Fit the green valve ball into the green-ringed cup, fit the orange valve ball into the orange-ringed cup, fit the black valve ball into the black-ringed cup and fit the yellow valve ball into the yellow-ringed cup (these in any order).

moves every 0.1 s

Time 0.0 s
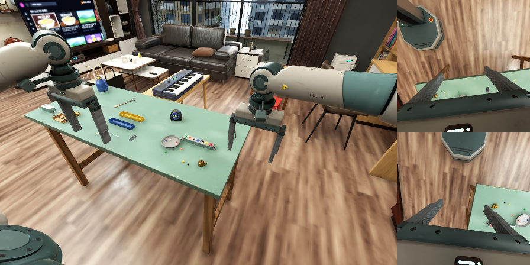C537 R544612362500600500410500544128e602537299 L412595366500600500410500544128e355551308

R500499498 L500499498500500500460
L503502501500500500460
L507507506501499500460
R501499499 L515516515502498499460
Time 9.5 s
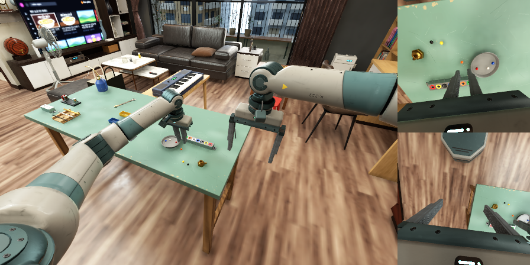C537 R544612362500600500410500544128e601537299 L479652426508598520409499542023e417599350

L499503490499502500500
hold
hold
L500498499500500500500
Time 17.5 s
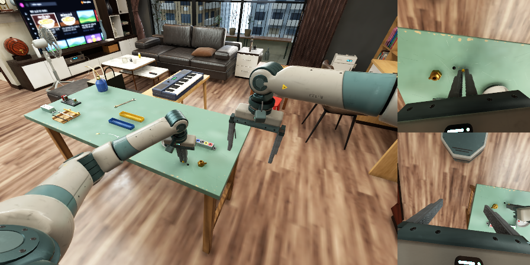C537 R544612362500600500410500544128e601537299 L482662402504598521402500519009e410610341

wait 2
L500499499500500500497
L500499499500500500497
L500499499500500500497
L500499499500500500497
hold
L500497499
L501490499
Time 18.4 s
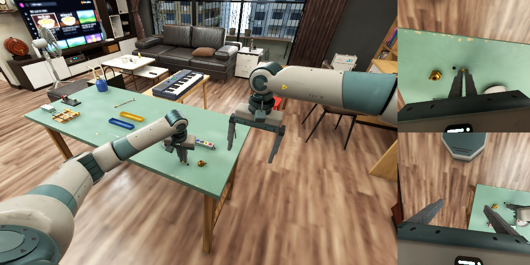C537 R544612362500600500410500544128e601537299 L482662402504598520402500519009e410610341

L503481501500501500500
L512472510500502500500
L523469522500503500500
L535477534500503500500
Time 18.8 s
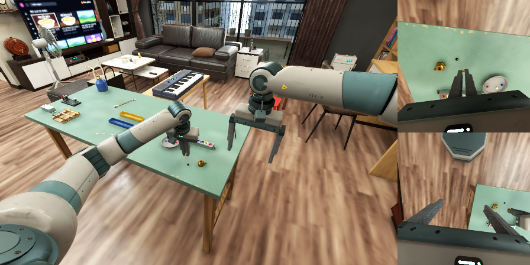C537 R544612362500600500410500544128e601537299 L487653407505598520402500522009e414607345

L542487541500503500500
L545495544501503500500
L545498544501503500500
L540500539501503500500
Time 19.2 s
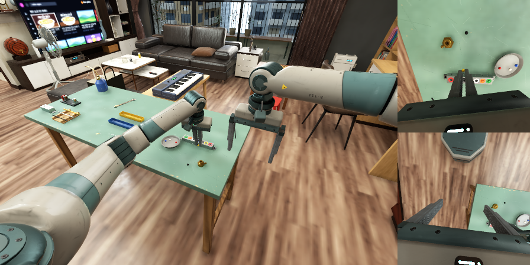C537 R543612361500600500410500544128e601537299 L502651422506598519403501525009e433602352

L533501533501503500500
L524503524
L516503515502501500500
L508503507
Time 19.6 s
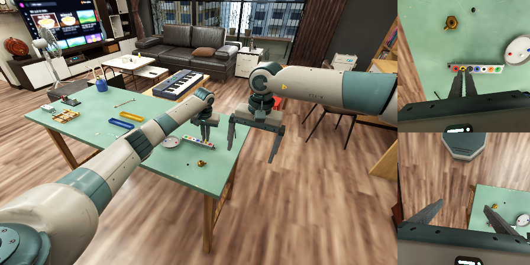C537 R543612361500600500410500544128e601537299 L510653431506598519404500527009e448598355

hold
L501500500
hold
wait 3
L500501499
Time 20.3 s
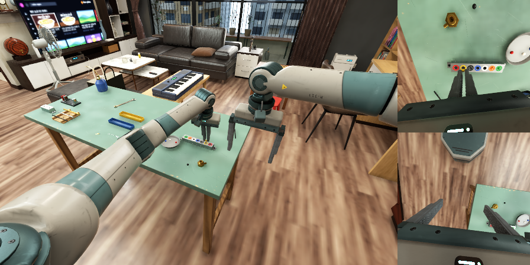C537 R543612361500600500410500544128e601537299 L510653431506598520404500527009e449598355

L500504499
L501506498
L501506498e503499501
L500505498
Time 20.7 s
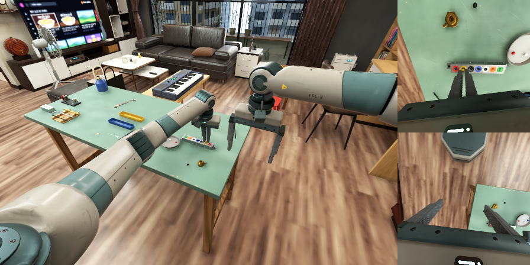C537 R543612361500600500410500544128e601537299 L510655431506598520404500527009e449599355

L500503499500501500505
hold
hold
hold
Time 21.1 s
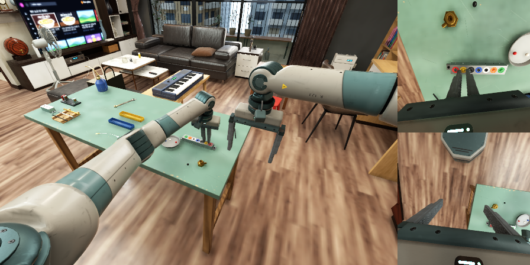C537 R543612361500600500410500544128e601537299 L510656431506598520404500528014e449598355

hold
hold
hold
hold
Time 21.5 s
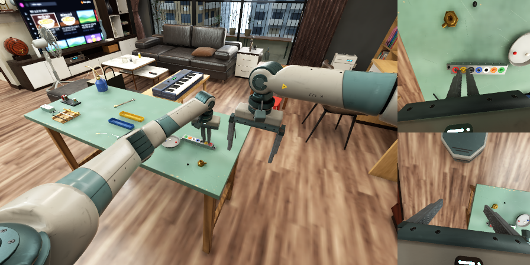C537 R543612361500600500410500544128e601537299 L510656431506598520404500528014e449598355

hold
L498492496
L496485492500500500509
L487482480
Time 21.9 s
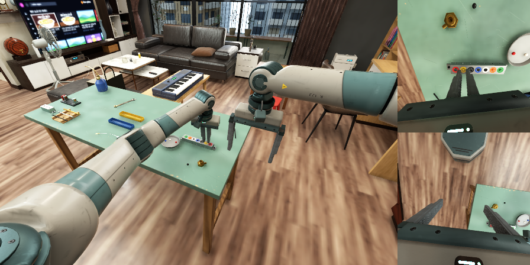C537 R543612361500600500410500544128e601537299 L510655430506598520404500528022e447598355

L479485466
L470491454
L466495448
L465498447
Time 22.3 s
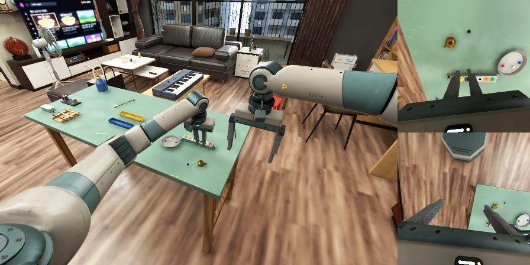C537 R543612361500600500410500544128e601537299 L501651417506598521404500528023e432603352

L467500449
L472502455
L476504462
L483504472499499500500
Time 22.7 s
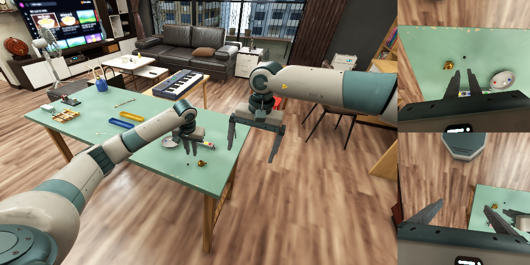C537 R544612362500600500410500544128e601537299 L491651402506598521404500528023e416607346

L489505481
L494503490
L498501495
hold
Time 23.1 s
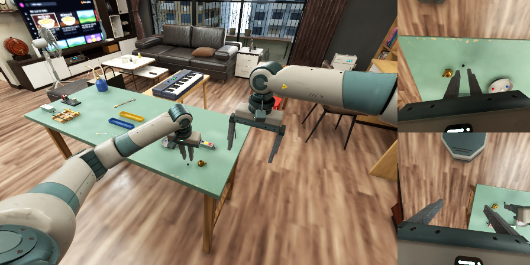C537 R544612362500600500410500544128e601537299 L488653397506598520404500527023e412608343

hold
L500505499
L500512499e500502499
L500518499
L500518499
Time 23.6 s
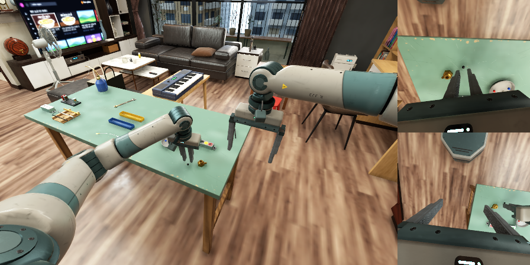C537 R544612362500600500410500544128e601537299 L488656398506598520404500527023e412609343

L500515498
L500510498
L500505499
hold
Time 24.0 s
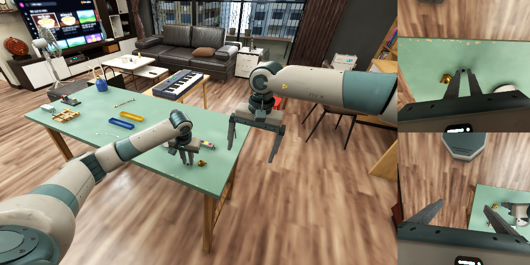C537 R544612362500600500410500544128e601537299 L488661397506598520404500527023e411610342

hold
L500499499500500501484
hold
hold
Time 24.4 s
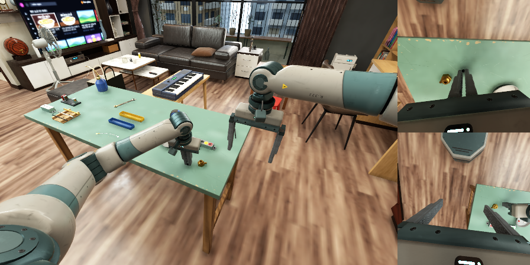C537 R544612362500600500410500544128e601537299 L488661398505598520404500527009e412610342

hold
L501498498501500500497
L501498498501500500497
L500498498500500500497
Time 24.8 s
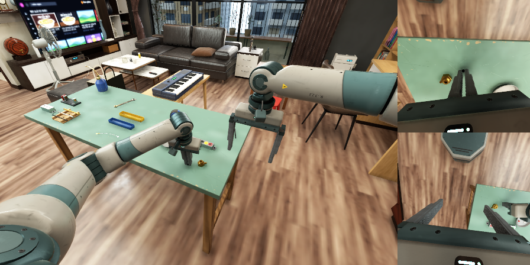C537 R544612362500600500410500544128e601537299 L488661397505598520404500527009e412610342

L500499499500500500497
hold
hold
L501490499
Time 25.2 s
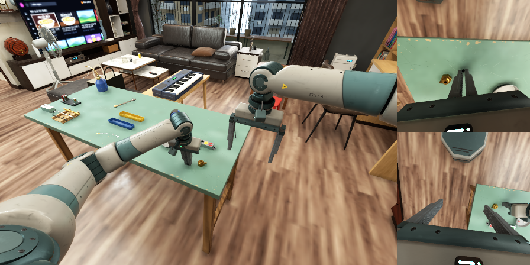C537 R544612362500600500410500544128e601537299 L488661397505598520404500527009e412610342

L502481502
L507471513
L513470527
L521476542
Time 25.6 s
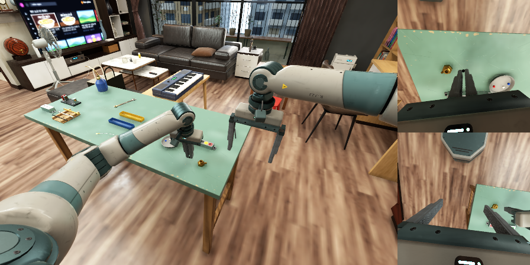C537 R544612362500600500410500544128e601537299 L491653404505598520404500527009e415607345

L526487551
L528495556
L528498555
L524500549
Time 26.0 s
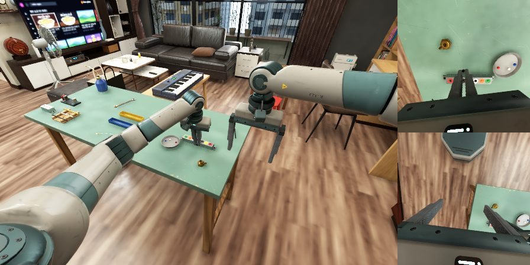C537 R543612361500600500410500544128e601537299 L500651422505598519404500527009e432602352

L520502540
L514503529
L510504520
hold
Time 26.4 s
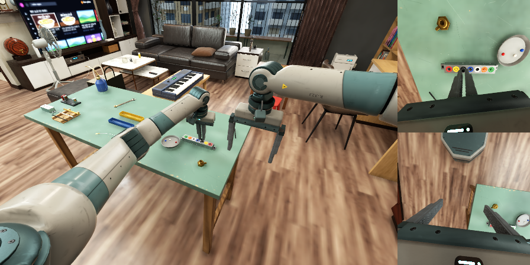C537 R543612361500600500410500544128e601536299 L504652433505598519404500527009e444597355

hold
hold
L500499499
hold
hold
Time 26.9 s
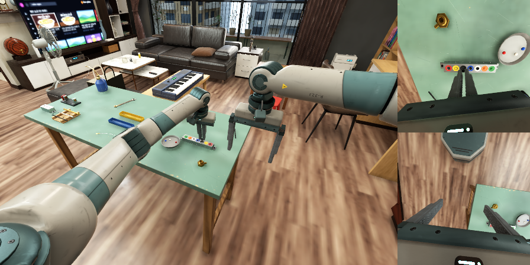C537 R543612361500600500410500544128e601536299 L505653433505598520404500527009e445597356

L501502499
L500504499
L500506499
L500506499
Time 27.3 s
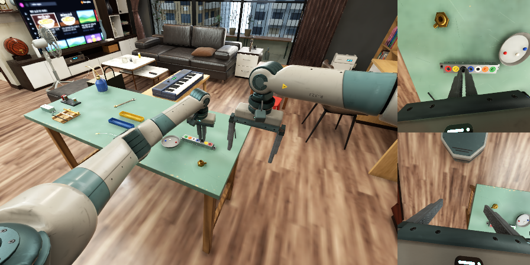C537 R543612361500600500410500544128e601537299 L505655434505598520404500527009e446597355

L500505498
L500504498500501499505
hold
hold
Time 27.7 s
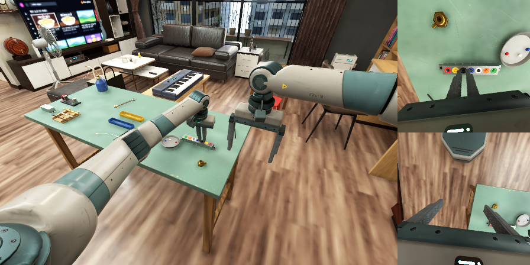C537 R543612361500600500410500544128e601537299 L505656433506598520404500528014e445598355

hold
hold
hold
L500491499
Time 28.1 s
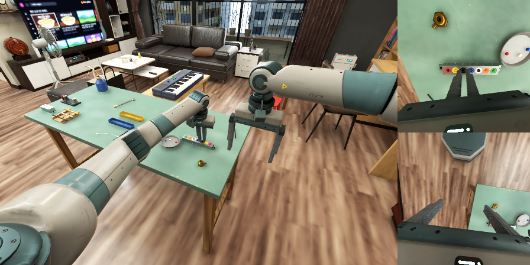C537 R543612361500600500410500544128e601537299 L505656433506598520404501528014e445599355

L500482498500500500540
L499467495500500500540
L498457490500500500540e493483506
L496450483500500500540
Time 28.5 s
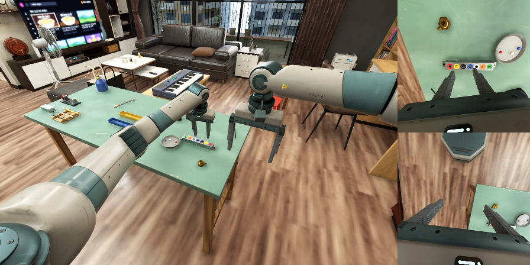C537 R543612361500600500410500544128e601537299 L504646432507598520404501528071e443596356

L493451477500500500540
L492458474500500500540
L493466475500500500533
L495476480
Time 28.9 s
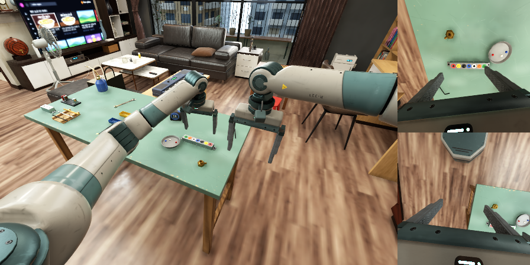C537 R543612361500600500410500544128e601537299 L502632424507598521404500528128e437592357

L496484486
L498491491
hold
hold
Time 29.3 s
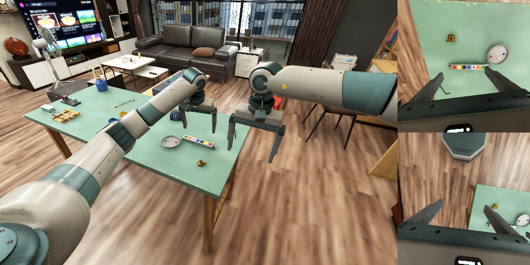C537 R543612362500600500410500544128e601537299 L501629422507598520404501528128e434592357

hold
hold
hold
hold
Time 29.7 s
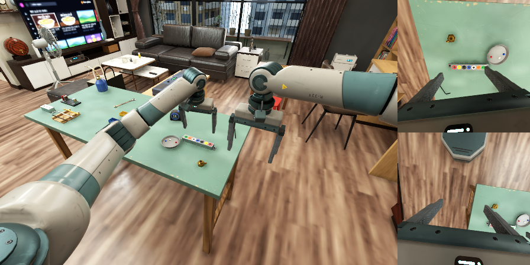C537 R543612361500600500410500544128e601537299 L501629422507598520404501528128e434592357

hold
hold
hold
hold
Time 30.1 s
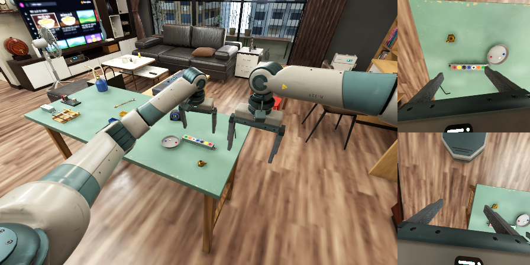C537 R543612361500600500410500544128e601537299 L501629422507598520404501528128e434592357

done
